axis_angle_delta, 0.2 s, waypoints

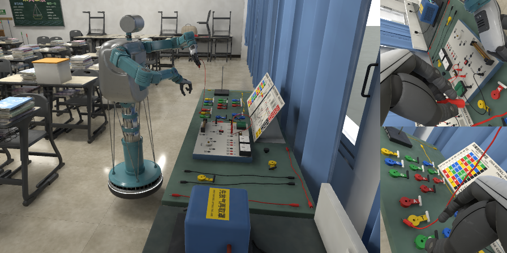R 469 -58 200, 9 22 -97, 75 62 21, 17, tips 15 24 124, 15 69 125, 7 43 74. L 543 29 398, 45 3 -89, -9 100 -1, 5, tips 15 -36 124, 24 -55 125, 6 -57 125. Base. Camera 743 -1997 759, -12 91 -39, 99 13 0

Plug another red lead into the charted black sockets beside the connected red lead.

right position: 0.0 2.7 0.9; rotation: -0.63 -0.45 0.63 10.3; gripper: 1.7; thumb: 0.0 -0.1 0.1; index: 0.0 0.0 0.0; middle: 0.0 0.0 0.0
left position: 0.1 0.9 2.7; rotation: 0.62 0.79 0.01 0.4; gripper: 0.0; thumb: 0.1 -0.8 -0.3; index: -0.1 0.5 -0.2; middle: 0.0 0.4 -0.2
base: 0.0 0.0 0.0
